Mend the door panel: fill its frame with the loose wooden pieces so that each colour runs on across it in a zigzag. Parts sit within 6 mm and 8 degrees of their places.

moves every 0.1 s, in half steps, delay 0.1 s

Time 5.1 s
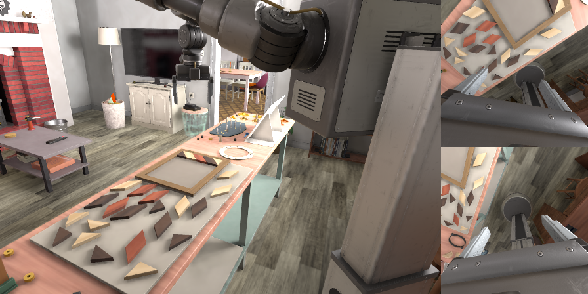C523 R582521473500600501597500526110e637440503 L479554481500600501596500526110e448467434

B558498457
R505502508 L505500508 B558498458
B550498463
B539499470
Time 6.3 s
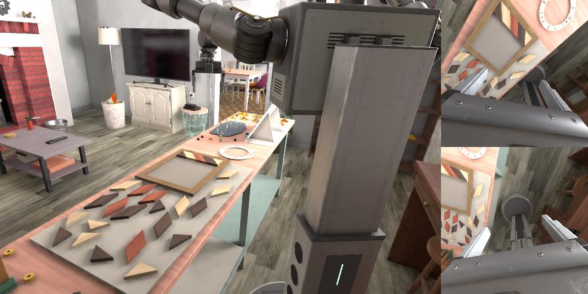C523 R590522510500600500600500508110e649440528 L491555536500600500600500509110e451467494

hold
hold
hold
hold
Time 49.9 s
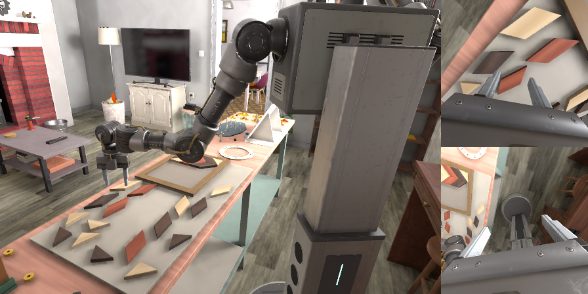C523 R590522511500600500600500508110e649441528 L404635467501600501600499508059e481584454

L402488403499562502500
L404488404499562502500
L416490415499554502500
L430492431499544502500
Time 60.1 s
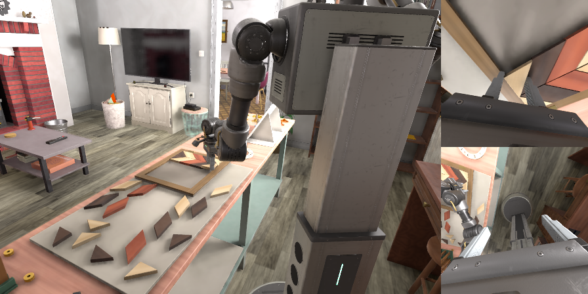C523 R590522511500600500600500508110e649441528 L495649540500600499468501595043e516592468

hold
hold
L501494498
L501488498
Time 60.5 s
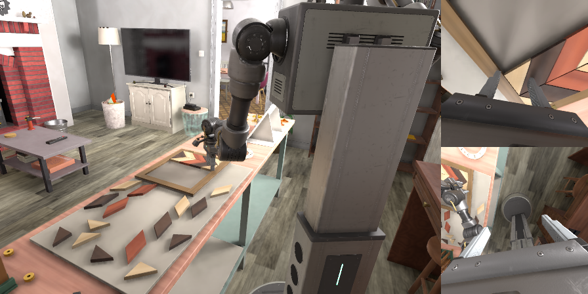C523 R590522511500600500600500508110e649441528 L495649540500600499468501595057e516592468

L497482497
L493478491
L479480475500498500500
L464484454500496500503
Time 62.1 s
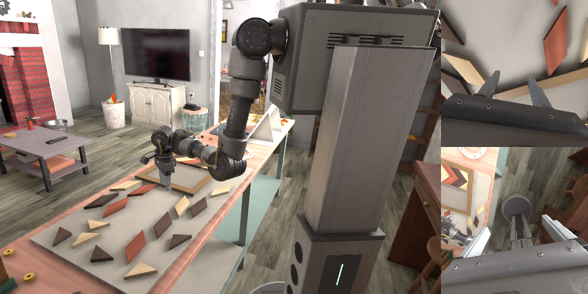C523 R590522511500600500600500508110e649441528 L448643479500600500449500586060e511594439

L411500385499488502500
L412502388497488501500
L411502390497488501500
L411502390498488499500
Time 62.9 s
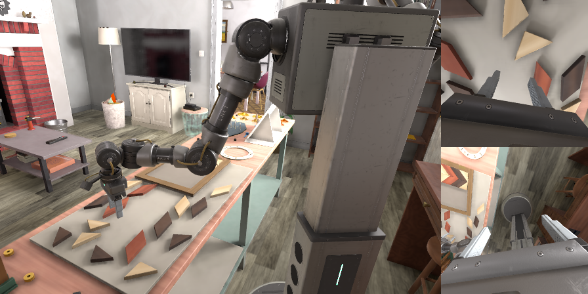C523 R590522511500600500600500508110e649441528 L414644435500600500435500576060e491589441

L424512405497490501500
L437510423499492502500
L459508450
L476502474500498500500
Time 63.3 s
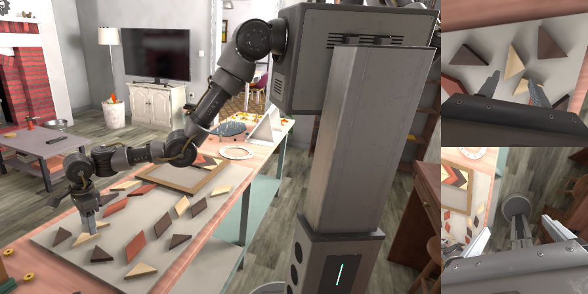C523 R590522511500600500600500508110e650441528 L400646417500600500430500572060e474581438

hold
hold
L502502501
hold
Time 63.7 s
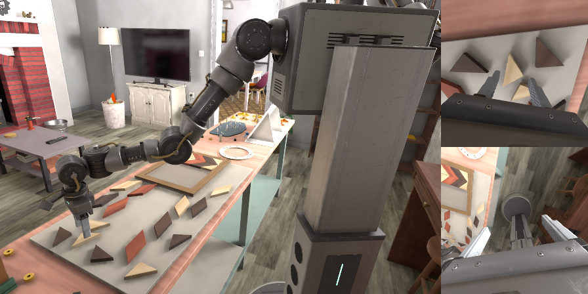C523 R590522511500600500600500508110e650441528 L398646415500600500430500572060e470578437

hold
hold
hold
L500508500
L500520500
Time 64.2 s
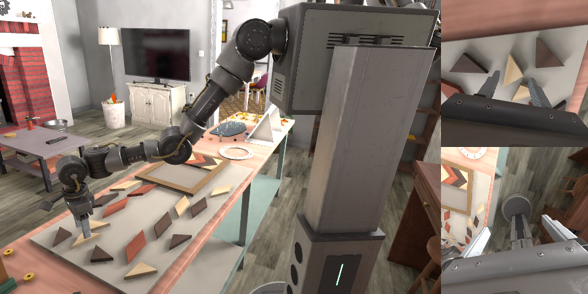C523 R590522511500600500600500508110e649441528 L398646415500600500430500572060e470578437

L500530500
L499530502
L499522502
L500510500499500502479
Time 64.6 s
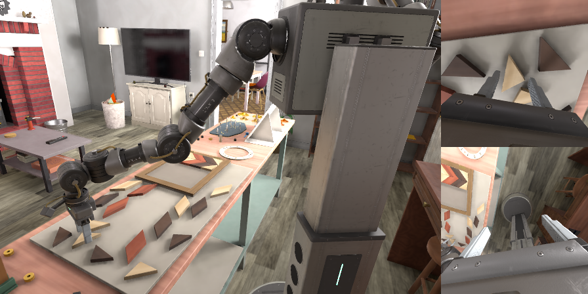C523 R590522511500600500600500508110e649441528 L398652415500600500430500572060e468577437

hold
L500500500
hold
hold
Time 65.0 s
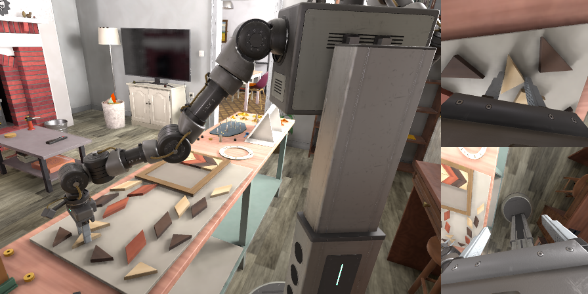C523 R590522511500600500600500508110e649441528 L398653415500600500430500572043e468577437

hold
L500498500500500500495
L501490498
L501480498
L502468501
L508460507500504500500
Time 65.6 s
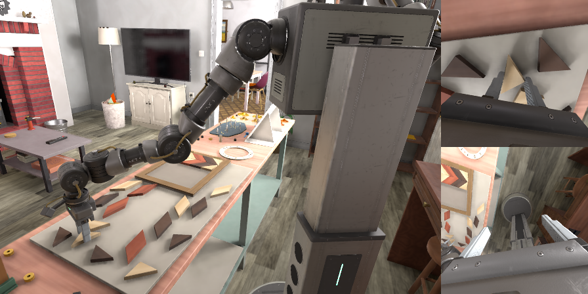C523 R590522511500600500600500508110e649441528 L398651415500600500430500572043e469577437

L521462525501512498500
L537472544501522498500
L557484570500534500500
L571494589500544500500
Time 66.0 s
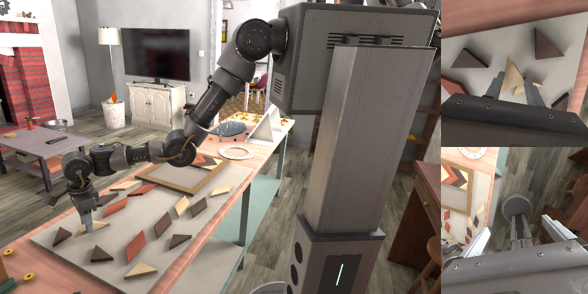C523 R590522511500600500600500508110e649441528 L401644420500600500436500577043e475581438

L584500602500550500500
L587500605501552498500
L588502608501554498500
L586502607501554498500
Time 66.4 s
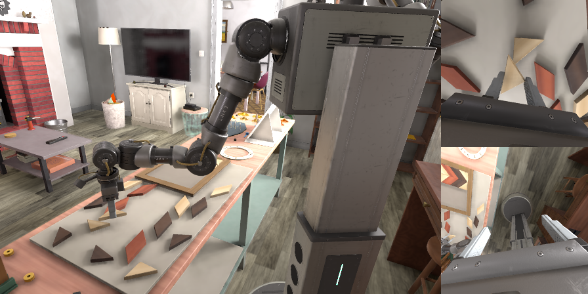C523 R590522511500600500600500508110e649441528 L416643438499600499463501593043e493590440

L585502604503552499500
L586500607503554499500
L588500608500554500500
L588502608500554500500
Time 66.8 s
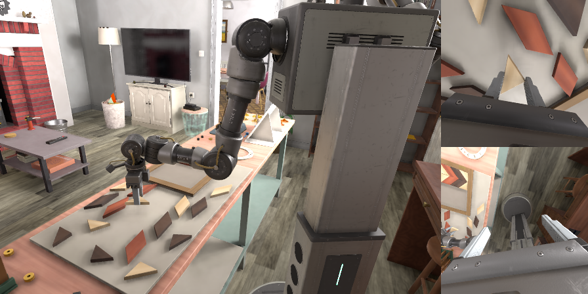C523 R590522511500600500600500508110e649441528 L432643459500600500497500600043e507594442

L588502608501554498500
L586502607501554498500
L586500607501554498500
L584500606502552501500
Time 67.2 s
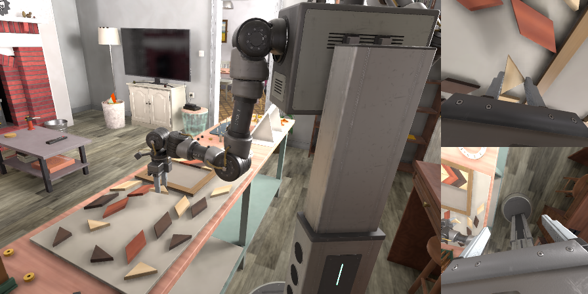C523 R590522511500600500600500508110e649441528 L449643480500600499533501594043e516595442

L584500606502552501500
L586502607503552499500
L585502609501554498500
L585504609501554498500
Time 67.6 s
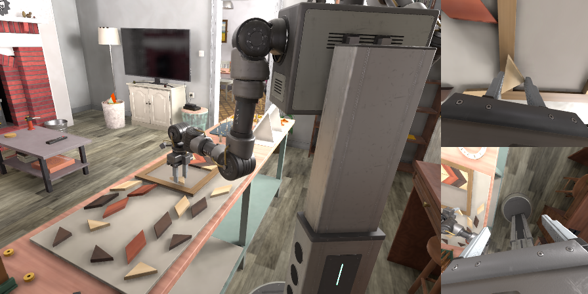C523 R590522511500600500600500508110e649441528 L466643500499600500564501577043e519595444

L583506608500554500500
L582508606500552500500
L573506591500546500500
L560506574501538498500
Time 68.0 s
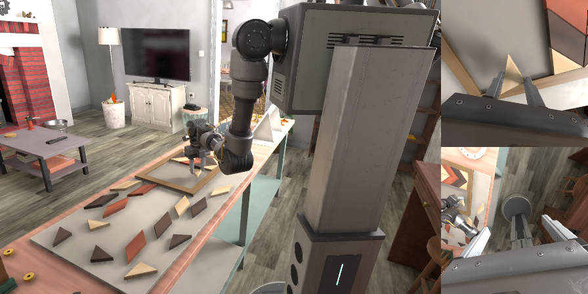C523 R590522511500600500600500508110e649441528 L482644521499600499587501550043e518595452

L537504548503524499500
L520502527503512499500
L509500510
L503500503500502500500
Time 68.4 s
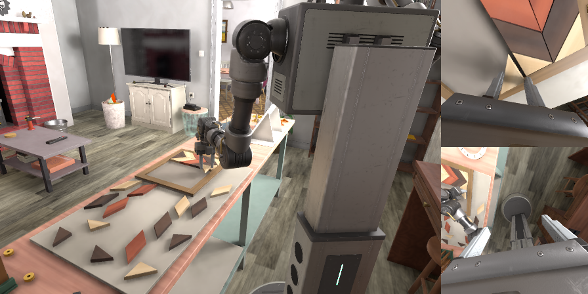C523 R590522511500600500600500508110e649441528 L491645532500600500595500533043e518594459

hold
hold
hold
hold
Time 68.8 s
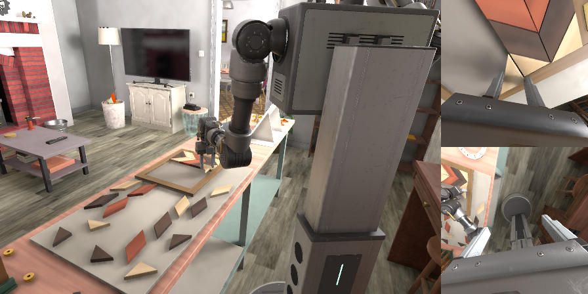C523 R590522511500600500600500508110e649441528 L491645532500600500595500532043e518594459

hold
L499504497
L499508497
L499510497
L500510500
L500512500
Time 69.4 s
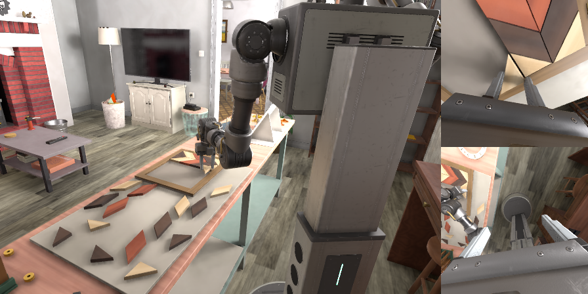C523 R590522511500600500600500508110e649441528 L491646532500600500595500532043e518594459

L502510501
L504508501
hold
hold
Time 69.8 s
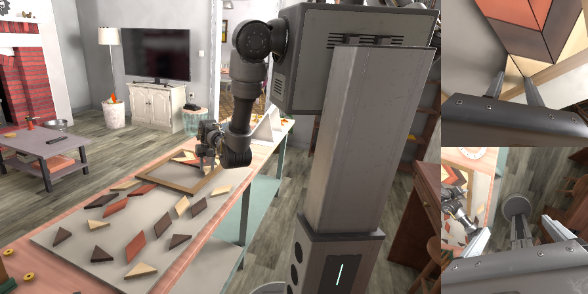C523 R590522511500600500600500508110e649441528 L492648532500600500595500532043e518594459

L502500501500500500514
hold
hold
hold
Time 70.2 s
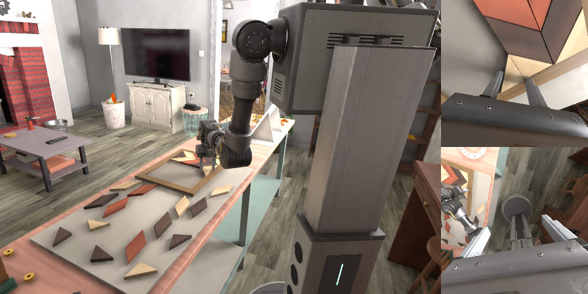C523 R590522511500600500600500508110e649441528 L492649532500600500595500532056e518594459

L500498500
L500494500
L498488499
L497482497
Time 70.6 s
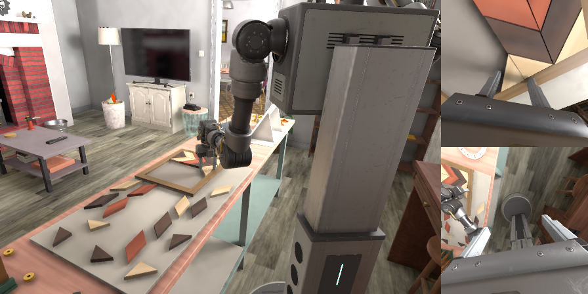C523 R590522511500600500600500508110e649441528 L492648532500600500595500532057e518594459

L493478489500504500500
L482480470500512500500
L468484454500518500500
L474492460500514500500e499504474
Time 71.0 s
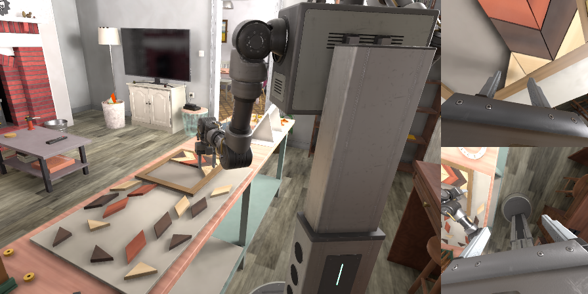C523 R590522511500600500600500508110e649441528 L490645530500600500596500529057e519594457

L487496482e489502485
Le479500494
hold
Le479498499
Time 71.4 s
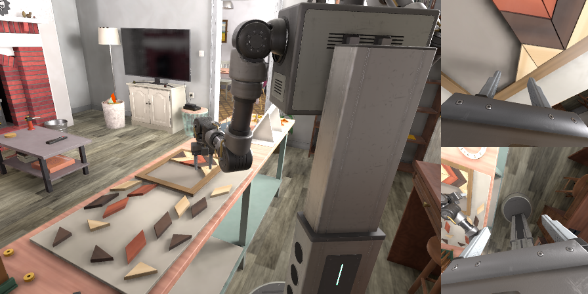C523 R590522510500600500600500508110e649441528 L487643525500600500597500523057e517594454

L490500481500508500503
L464500437500526500500
L446500394500540500500e517504432
L448500371500548500500
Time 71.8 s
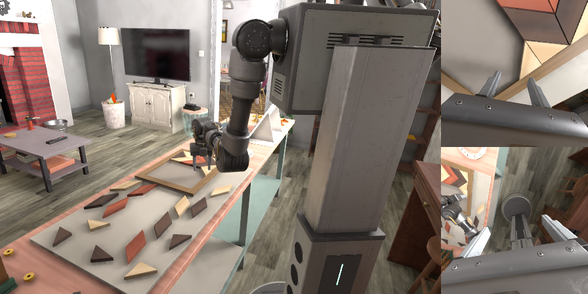C523 R590522511500600500600500508110e649441528 L484643521500600500599500516059e516595450

L461500364500552500500
L485502364499554502500
L508506364499552502500
L530510364497552501500
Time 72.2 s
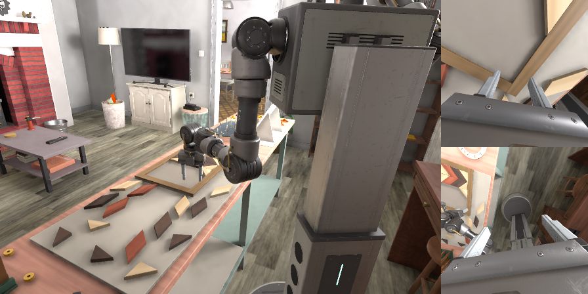C523 R590522511500600500600500508110e649441528 L476643495500600501598500483060e525595436

L532508397497538501500e575484443
L520504448499520502500e536490467
L505502487500506500500e507496488
hold
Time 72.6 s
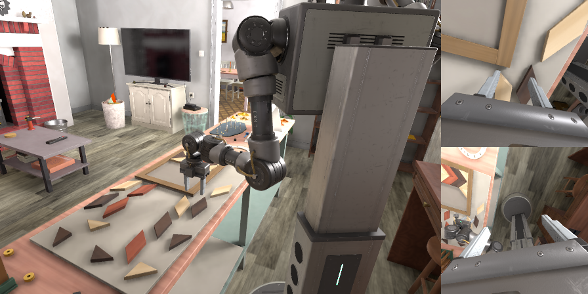C523 R591522510500600500600500508110e649441528 L481645475500600500591500458060e540592425

hold
hold
hold
L503498499
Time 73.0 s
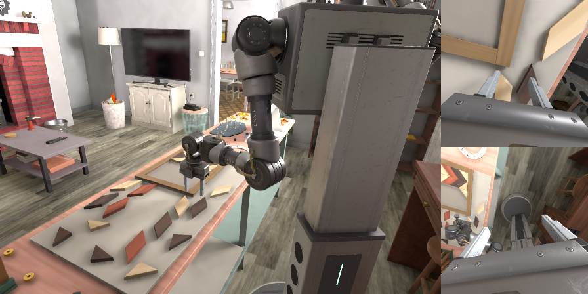C523 R590522511500600500600500508110e649441528 L481645475500600500591500458060e539592424

hold
hold
hold
hold
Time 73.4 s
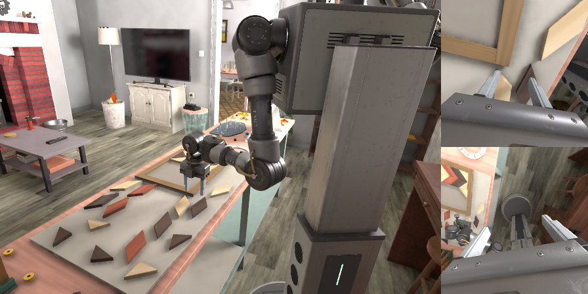C523 R590522511500600500600500508110e649441528 L481645475500600500591500458060e539592424

hold
hold
Le482500485
Le467500475
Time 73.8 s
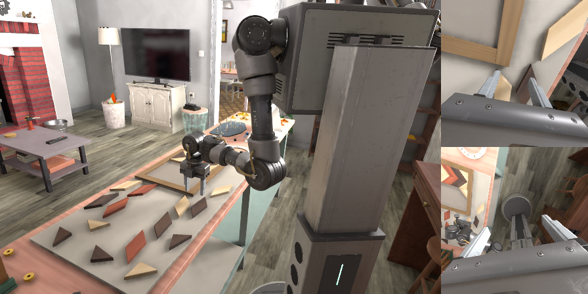C523 R590522511500600500600500508110e649441528 L481645475500600500591500458060e539592424

Le456500471
Le456498475
Le453498478
Le449498481
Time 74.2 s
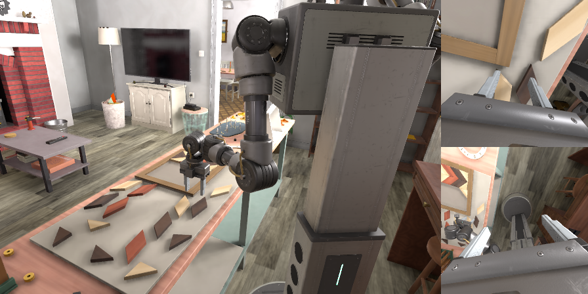C523 R590522511500600500600500508110e649441528 L481645475500600500591500458060e532592419

Le446496484
L503500499e454496487
L502500494500502500500e476496489
L507502486500506500500e504496489
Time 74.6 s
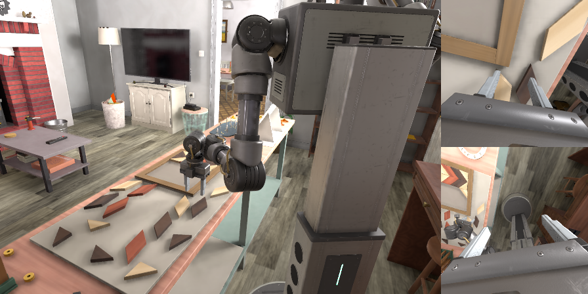C523 R590522511500600500600500508110e649441528 L482645475500600500591500458060e522591416

L516502470500512500500e530494482
L524504453500516500500e550490474
L527506446500520500500e559488473
L525506450500518500500
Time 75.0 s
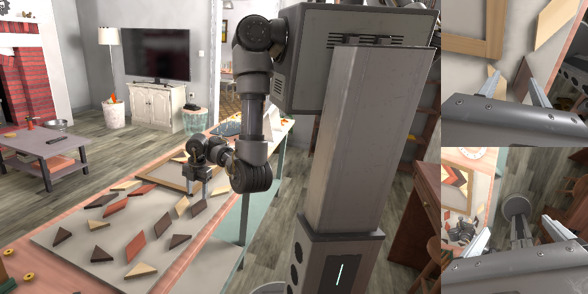C523 R590522511500600500600500508110e649441528 L485646469500600500587500450060e527590413

L517504466500512500500
L510504480500506500500
hold
hold
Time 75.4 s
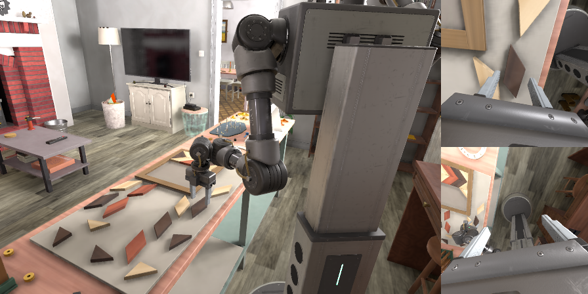C523 R590522511500600500600500508110e649441528 L488646462500600500582500443060e536588410

hold
hold
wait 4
L497500501
hold
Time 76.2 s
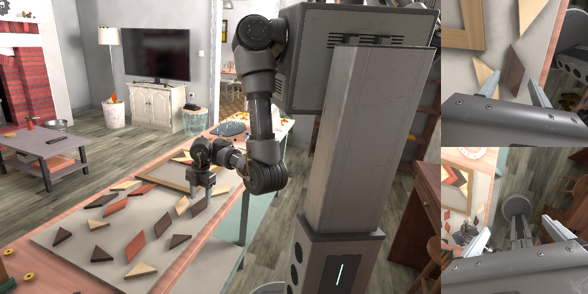C523 R590522511500600500600500508110e649441528 L488646463500600500583500443060e536588410

hold
hold
hold
Le484500492
Le473500488
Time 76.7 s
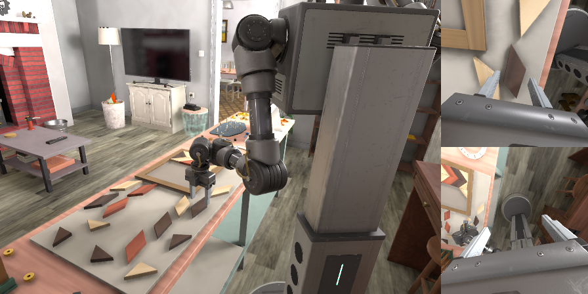C523 R590522511500600500600500508110e649441528 L487646463500600500583500444060e536588411

L500502500
L498510499e493502508
L500520500e512506524
L499526502e530508539
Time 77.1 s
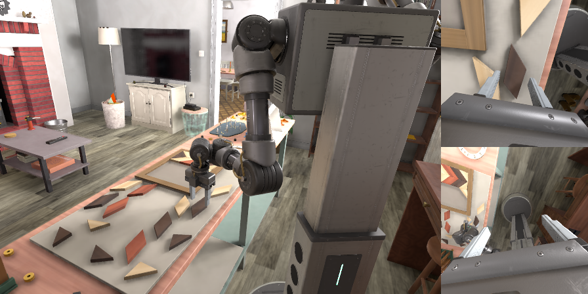C523 R590522511500600500600500508110e650441528 L487648462500600500582500443060e533589410

L501530503e542508548
L502522501e533506538
L501512498499502502479e518502520
L499504497499502502500e505498504
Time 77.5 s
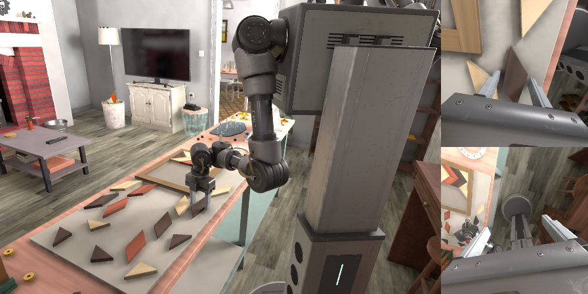C523 R590522511500600500600500508110e649441528 L488652463500600500582500443060e539591418

Le502498501
hold
L500500500
hold
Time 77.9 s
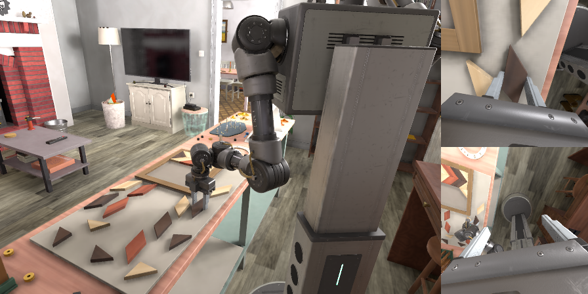C523 R590522511500600500600500508110e649441528 L487653463500600500582500443043e540591419

L500498500500500500495
L499490502
L497480501
L497468501500498500500
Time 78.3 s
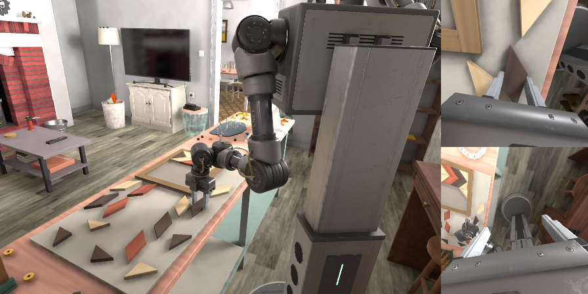C523 R590522511500600500600500508110e649441528 L487652463499600500582500443043e539590418

L497460507500496500500
L489462528501488498500
L477470555501480498500
L462484590501466498500
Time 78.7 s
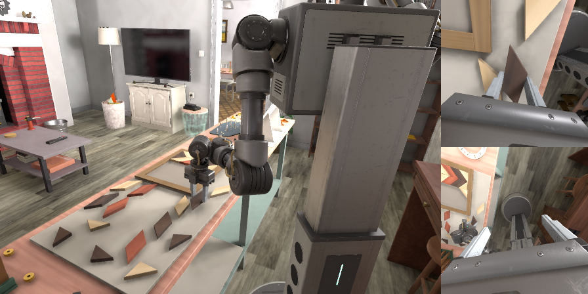C523 R590522510500600500600500508110e650441528 L486645466500600500585500447043e526588408

L455494615500456500500
L456498633500450500500e420520615
L464498636500450500500e434514625
L475498640502448501500e452508634
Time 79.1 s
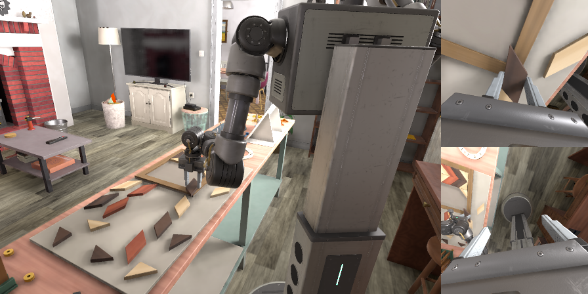C523 R590522511500600500600500508110e650441528 L478644489500600499597500474043e508591422

L488500641502448501500e472502637
L502502642502448501500e490498640
L512506639502450501500e507492641
L518506624502456501500
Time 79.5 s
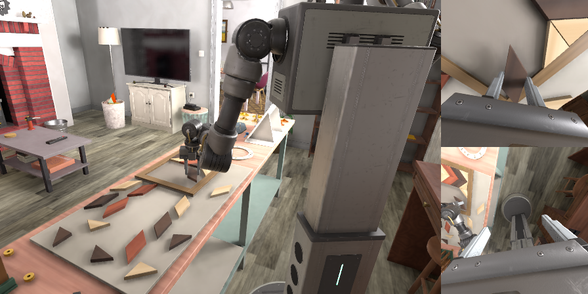C523 R590522511500600500600500508110e649441528 L476644516500600499600500509043e501592449

L518504601500464500500
L513502567500476500500
L508500535502488501500
L502500511502496501500
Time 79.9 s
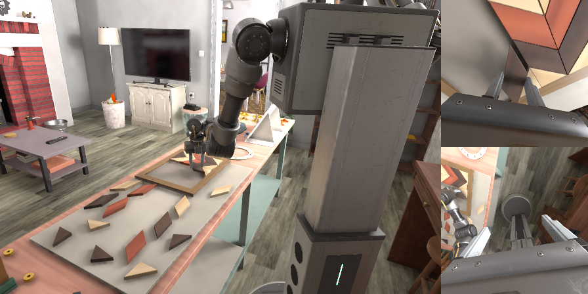C523 R590522511500600500600500508110e649441528 L479645534500600499595500530043e505589471

hold
hold
hold
hold
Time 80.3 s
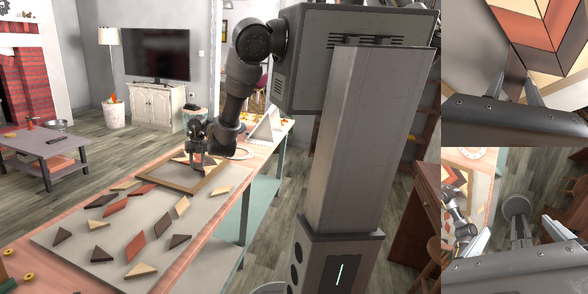C523 R590522511500600500600500508110e649441528 L479645535500600500595500531043e507589472

hold
hold
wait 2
L500502500
L498506499500498500500
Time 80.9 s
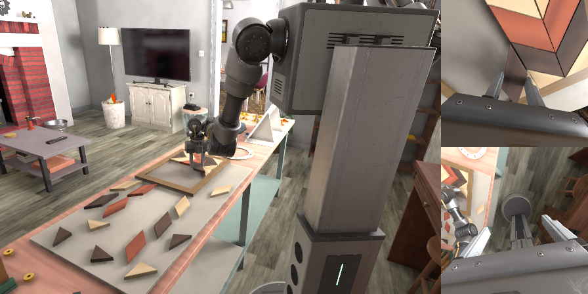C523 R590522511500600500600500508110e649441528 L479645535500600500595500531043e507589472

L500510500
L500510500
L500510500
L502510501
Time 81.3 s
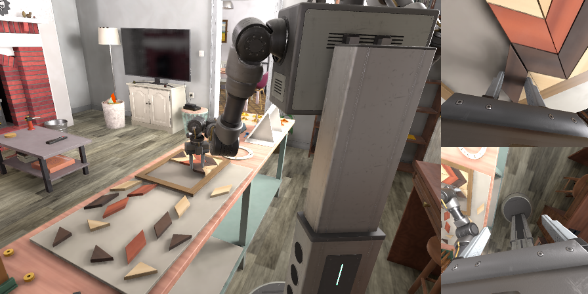C523 R590522511500600500600500508110e649441528 L478647535500600500595500532043e509589473

L504508501
L503504503
hold
L502500501500500500513
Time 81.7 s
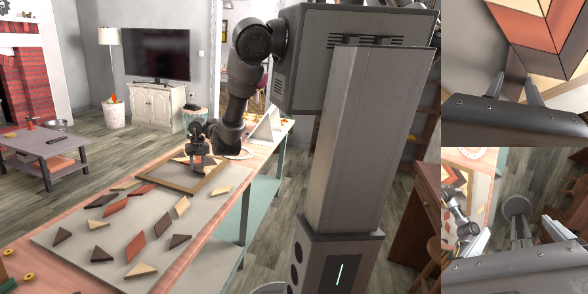C523 R590522511500600500600500508110e649441528 L479649535500600500595500532043e511589474

hold
hold
hold
L500498500
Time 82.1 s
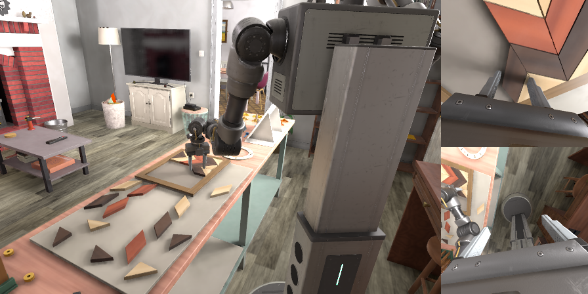C523 R590522511500600500600500508110e649441528 L479649535500600500595500532056e511589474

L500494500
L499488497
L497482497
L492478493500502500500
